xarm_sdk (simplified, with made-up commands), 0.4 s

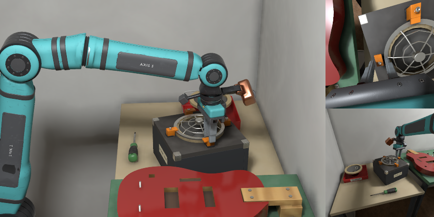R 615 -358 935, 0 0 -100, 33 94 0, 30. Base. Camera -357 -1456 1814, 52 72 -47, 81 -59 -2
arm.set_servo_cartesian([614.9, -358.0, 935.1, 179.9, -0.2, 160.9])
arm.set_gripper_position(233)
base.move(0.0, 0.0, 0.0)

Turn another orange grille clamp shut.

arm.set_servo_cartesian([615.2, -357.9, 930.9, 180.0, -0.1, 161.0])
base.move(0.1, 0.0, 0.0)
